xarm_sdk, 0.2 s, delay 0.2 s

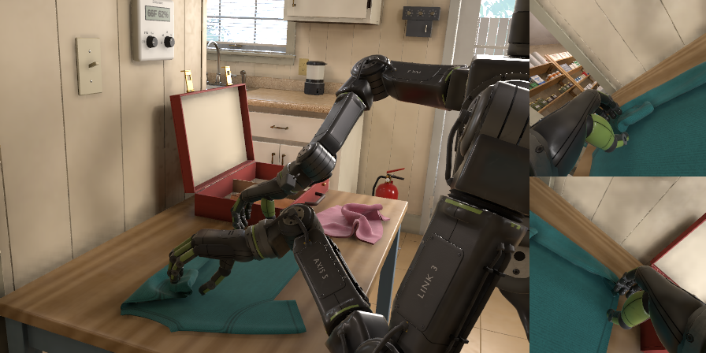R 508 -137 33, 16 0 -99, 99 0 16, 36, tips 15 22 124, 21 72 125, 4 72 125, -13 73 122, -28 75 110. L 504 128 36, 46 13 -88, -85 -21 -48, 36, tips 15 -22 125, 21 -72 125, 4 -72 125, -12 -73 122, -28 -75 109. Base. Camera 96 837 461, 35 -90 -27, -93 -38 4
right.set_servo_cartesian([507.8, -137.3, 33.2, 170.5, 0.1, 89.7])
right.set_gripper_position(317)
right.move_thumb(14.9, 21.6, 124.3)
right.move_index(20.9, 72.4, 125.4)
right.move_middle(4.2, 72.3, 125.4)
right.move_ring(-12.6, 72.6, 121.6)
right.move_little(-27.7, 74.7, 109.6)
left.set_servo_cartesian([503.6, 128.1, 35.6, -151.1, 0.9, -75.5])
left.set_gripper_position(316)
left.move_thumb(14.7, -21.7, 124.5)
left.move_index(21.1, -72.4, 125.4)
left.move_middle(4.1, -72.3, 125.5)
left.move_ring(-12.2, -72.6, 121.5)
left.move_little(-27.6, -74.6, 109.1)
base.move(0.0, 0.0, 0.0)

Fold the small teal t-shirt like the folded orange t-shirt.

right.set_servo_cartesian([496.7, -137.4, 30.4, 171.8, -0.2, 89.7])
right.set_gripper_position(318)
right.move_thumb(15.0, 21.4, 124.3)
right.move_index(20.9, 72.0, 125.8)
right.move_middle(4.2, 72.5, 125.4)
right.move_ring(-12.6, 72.2, 121.6)
right.move_little(-27.7, 74.9, 109.6)
left.set_servo_cartesian([498.4, 127.7, 47.9, -155.2, 0.8, -75.5])
left.set_gripper_position(318)
left.move_thumb(15.0, -21.8, 124.6)
left.move_index(21.0, -72.5, 125.3)
left.move_middle(4.0, -72.0, 125.4)
left.move_ring(-12.2, -72.7, 121.5)
left.move_little(-27.7, -74.2, 109.1)
